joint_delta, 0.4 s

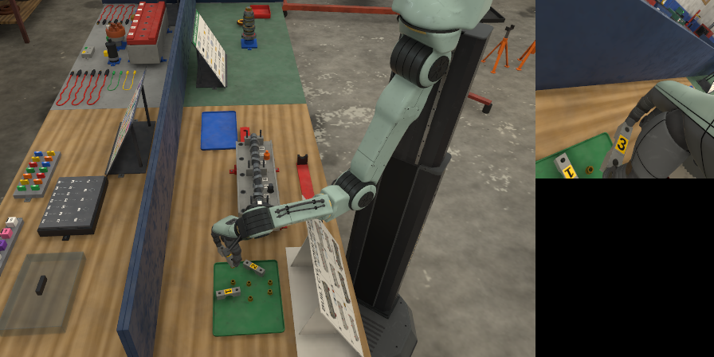R joints 23 15 91 -37 -98 75, 505 -312 172, 0 0 -100, -27 -96 0, 47, tips 20 12 149, 19 102 150, 8 54 76, -13 51 68. Torso joints 838. Base. Camera 1145 248 1247, -62 -41 -67, -56 83 2

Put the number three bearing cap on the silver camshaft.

R638436630552566285485t503540492i505460492m500500500r500501499 B500500500
